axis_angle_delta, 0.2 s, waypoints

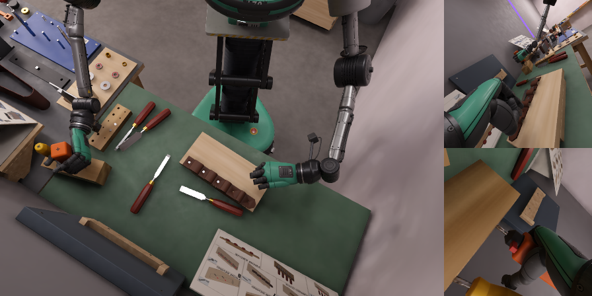R 563 -532 970, 79 -62 0, 62 79 -2, 19, tips 19 -5 122, 18 30 92, 5 28 88, -9 29 90, -30 58 111. L 519 47 929, 3 -50 -87, -6 86 -50, 0, tips 21 -44 81, 18 -48 124, 6 -44 74, -10 -40 66, -22 -39 60. Base. Camera 718 -75 1732, -33 2 -94, -6 100 4

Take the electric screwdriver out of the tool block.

right position: -0.1 0.1 -0.6; rotation: 0.77 -0.64 -0.01 1.2; gripper: 0.4; thumb: -0.5 0.9 0.2; index: -0.1 -0.5 -0.8; middle: 0.0 -0.4 -1.3; ring: 0.1 -0.6 -1.2; little: 0.4 -0.4 -0.1
left position: 0.0 0.0 0.0; thumb: 0.0 0.0 0.0; index: -0.1 0.0 0.0; middle: 0.0 0.0 0.0; ring: 0.0 0.0 0.0; little: 0.0 0.0 0.0
base: 0.0 0.0 0.0
